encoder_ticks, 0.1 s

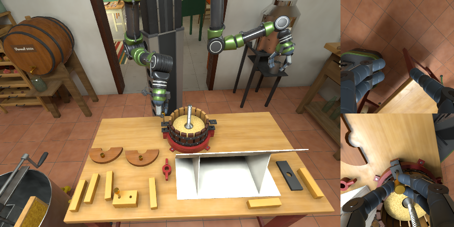R joints 2 -28 133 -24 -78 -137, 323 -263 178, -3 6 -100, -71 70 6, 7, tips 0 -12 145, 12 10 147, -12 14 147. L joints 50 -1 117 27 -85 140, 382 499 213, 0 0 -100, 100 8 0, 40, tips 0 29 146, 12 -27 147, -12 -28 147. Torso joints 716. Base. Camera 858 -521 730, -64 36 -68, 52 85 -3
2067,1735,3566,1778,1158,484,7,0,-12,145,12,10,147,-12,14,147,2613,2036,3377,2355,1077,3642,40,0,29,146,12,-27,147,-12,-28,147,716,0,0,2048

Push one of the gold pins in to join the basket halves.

2069,1726,3525,1773,1206,505,0,0,0,141,12,2,143,-12,3,143,2613,2036,3377,2355,1077,3642,40,0,29,146,12,-28,147,-12,-28,147,716,0,0,2048
